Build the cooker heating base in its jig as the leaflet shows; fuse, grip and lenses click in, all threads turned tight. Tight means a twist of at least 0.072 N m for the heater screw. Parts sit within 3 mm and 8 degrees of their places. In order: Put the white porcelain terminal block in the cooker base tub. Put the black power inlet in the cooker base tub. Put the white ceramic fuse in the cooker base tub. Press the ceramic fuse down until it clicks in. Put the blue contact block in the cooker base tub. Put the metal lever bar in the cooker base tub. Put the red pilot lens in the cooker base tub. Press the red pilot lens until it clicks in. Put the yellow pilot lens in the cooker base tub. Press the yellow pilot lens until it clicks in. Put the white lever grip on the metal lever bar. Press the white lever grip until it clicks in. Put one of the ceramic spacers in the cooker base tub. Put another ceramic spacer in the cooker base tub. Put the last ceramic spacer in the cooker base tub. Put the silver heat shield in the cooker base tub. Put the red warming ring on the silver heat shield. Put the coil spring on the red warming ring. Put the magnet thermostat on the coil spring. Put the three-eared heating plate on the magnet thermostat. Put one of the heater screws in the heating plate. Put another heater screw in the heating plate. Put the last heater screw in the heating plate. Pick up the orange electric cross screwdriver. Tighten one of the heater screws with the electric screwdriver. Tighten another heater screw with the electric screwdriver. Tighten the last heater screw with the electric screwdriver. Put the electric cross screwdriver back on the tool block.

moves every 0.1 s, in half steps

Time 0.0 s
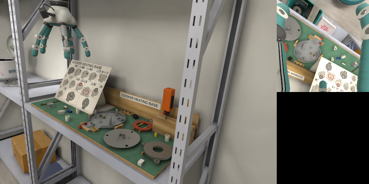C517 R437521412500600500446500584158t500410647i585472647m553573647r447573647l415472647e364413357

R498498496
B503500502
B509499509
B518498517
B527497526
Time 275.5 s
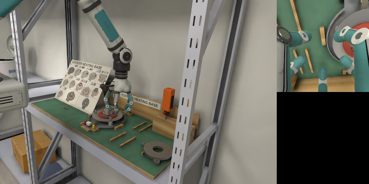C517 R489587450498600499518501598074t500455647i542486647m526536647r474536646l458486646e432450411

R582504408500512498500t500489500i511496500m507510500r493510500l489496500
R580506407500512498500t500489500i511496500m507510500r493509500l489496500
R580510407500512498500t500489500i512496500m507510500r493509500l489496500
R582514410500510498500t500489500i512497500m507510500r493510500l489496500
R582520412500510498500t500489500i511497500m507509500r493510500l489496500
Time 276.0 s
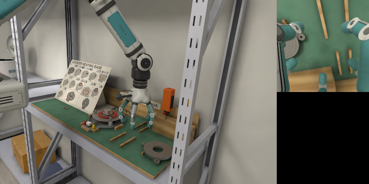C517 R511590425499600500528500596109t500437647i559481647m536551647r463550646l441481647e443454400

R582524414500510498500t500489500i511497500m507509500r493510500l489497500
R580532421500508498500t500489500i511496500m507509500r493509500l489497500
R571536431500508498500t500489500i511496499m507509500r493509500l489497500
R554536446500506498500t500491500i509497499m506508500r494508500l490497500
R540532462500504498500
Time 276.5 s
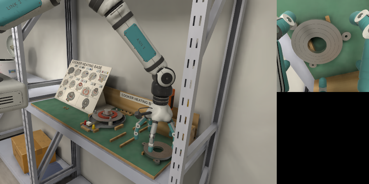C517 R530599406499600501535500594143t500421647i575476647m547564647r453564647l425476647e456466392

R519518481i503499500
R504504494
hold
hold
hold
hold
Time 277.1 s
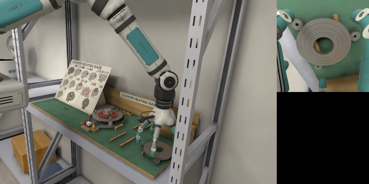C517 R532601405500600501535499594146t500419647i577475647m548565647r452565647l423475647e458469391

R496498502
R494496502
hold
hold
hold
R498510500
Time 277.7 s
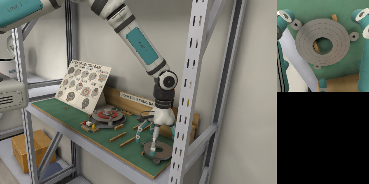C517 R531601405500600501535499594146t500419647i577475647m548565647r452565647l423475647e458468391

R498522500
R498528500
R498526500
R498522498
R498516498
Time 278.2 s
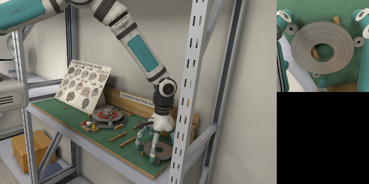C517 R531608405500600500535500594146t500419647i577475647m548565647r452565647l423475647e460473391

R498506500
hold
hold
hold
Ri485505502m492489502l514504502
hold
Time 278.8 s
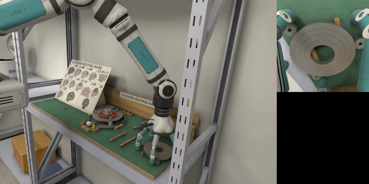C517 R531609405500600501535499594144t500419647i574476647m546563648r452565647l426476647e461474391

Ri487504501m492490501l513504501
Ri491503500m495493500l509503500
Ri493502499m496494499l507503499
Ri494502499m496495499l507502499
Ri494502499m496495499l508503499
Ri492502499m496495499l510503499
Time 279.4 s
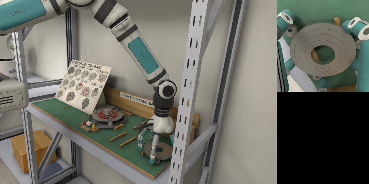C517 R531609405500600501535499594133t500419647i558481647m536550647r452565647l439481647e461474391

Ri491503499m495494499l512503499
Ri489503499m495493499l514504499
Ri488503499m494492499l517504499
Ri486503499m494490499l518504499
hold
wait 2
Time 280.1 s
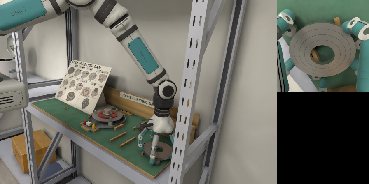C517 R531609405500600500535500594132t500419647i558481647m536549647r452565647l439480647e461474391

R498494498
hold
hold
hold
hold
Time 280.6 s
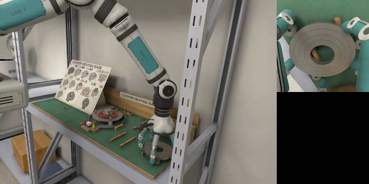C517 R531609405500600501535499594132t500419647i558481647m536548647r452565647l439480647e461473391

hold
hold
hold
hold
hold
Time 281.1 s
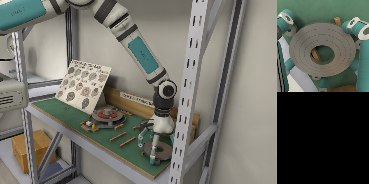C517 R531609405500600501535499594132t500419647i558481647m536548647r452565647l439480647e461473391

hold
hold
hold
hold
R494474502500498500500
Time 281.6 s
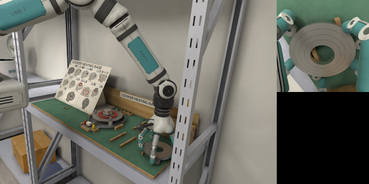C517 R531608405500600500535500594132t500419647i558481647m536548647r452565647l439480647e461473391

R488450509500496500500
R466434535500490500500
R441434559500484500500
R425444577498482500500
R418462584500482500500
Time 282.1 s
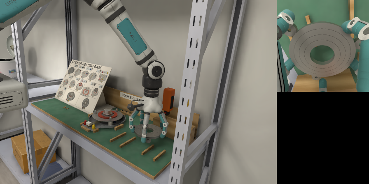C517 R519593419500600500523500597132t500419647i558481647m535548647r452565647l439480647e450460396

R416474588500482500500
R414480586500482500500
R414486586500482502500
R414490588502482502500
R414492588502482500500
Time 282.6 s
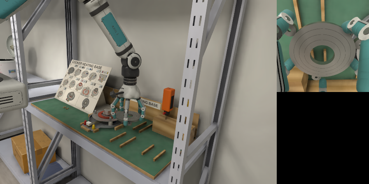C517 R496590444500600500507500600132t500419647i558481647m535548647r452565647l439480647e438453407

R414494588500482500500
R414498586500482502500
R418500584502482502500
R427502577502482500500
R435504565500484500500
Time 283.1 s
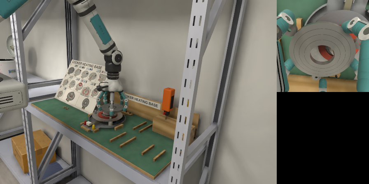C517 R475591467501600500490500599132t500419647i558481647m535548647r452565647l439480647e428451418

R452508548500486502500
R469510531502488502500
R485506513
hold
hold
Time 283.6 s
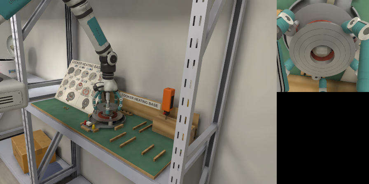C517 R469593473500600500483500599132t500419647i558481647m535548647r452565647l439480647e425453423

hold
hold
hold
R502498496
hold
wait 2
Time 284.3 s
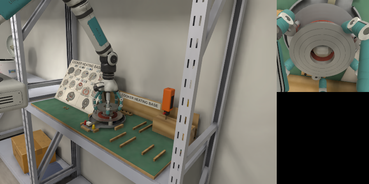C517 R469593473500600500483500599132t500419647i558481647m535548647r452565647l439480647e426453423

R500500500
R500502500
R500504500
R500504498
R498506496
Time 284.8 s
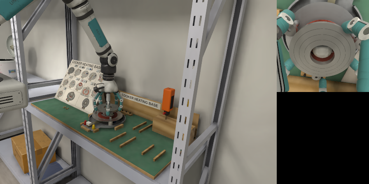C517 R470594474500600500483500599132t500419647i558481647m535548647r452565647l439480647e426454424

R498508496
R500510498
R500508498
hold
hold
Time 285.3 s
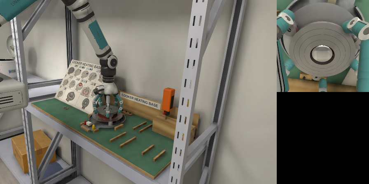C517 R469597473500600500483500599132t500419647i558481647m535548647r452565647l439480647e427455425

R500496498500500498500
hold
hold
R500498496
R500500496
R500502496
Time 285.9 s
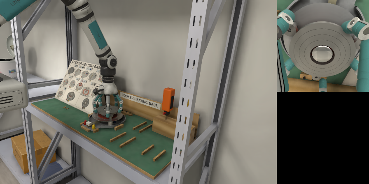C517 R469597473501600500483500599132t500419647i558481647m535548647r452565647l439480647e427455425

R500502498
R500502498
R500502498
hold
hold
